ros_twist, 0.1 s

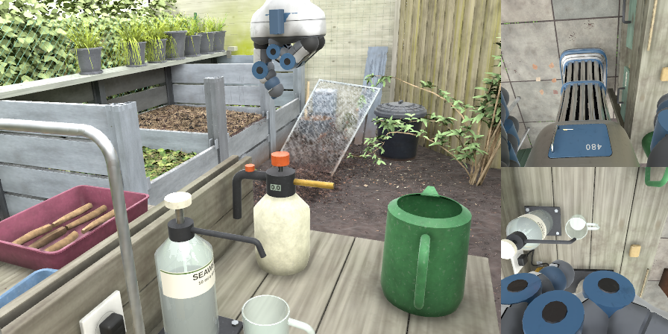R 117 -596 464, 0 0 -100, 2 100 0, 0, tips 0 -20 119, 15 -12 51, -15 -12 50. L 448 -27 433, 0 0 -100, 0 -100 0, 115, tips 0 72 116, 15 -71 117, -15 -71 117. Camera 717 -388 551, -86 -40 -33, -40 91 -4

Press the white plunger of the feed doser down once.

right_twist: {linear: {x: 0.063, y: -0.112, z: -0.025}, angular: {x: 0.00, y: 0.00, z: 0.00}}
right_gripper: {position: 0.001}
right_thumb: {thumb_x: 0.000, thumb_y: 0.000, thumb_z: 0.000}
right_index: {index_x: 0.000, index_y: 0.000, index_z: 0.000}
right_middle: {middle_x: 0.000, middle_y: 0.000, middle_z: 0.000}
left_twist: {linear: {x: 0.000, y: 0.000, z: 0.000}, angular: {x: 0.00, y: 0.00, z: 0.00}}
left_gripper: {position: 0.115}
left_thumb: {thumb_x: 0.000, thumb_y: 0.000, thumb_z: 0.000}
left_index: {index_x: 0.000, index_y: 0.000, index_z: 0.000}
left_middle: {middle_x: 0.000, middle_y: 0.000, middle_z: 0.000}
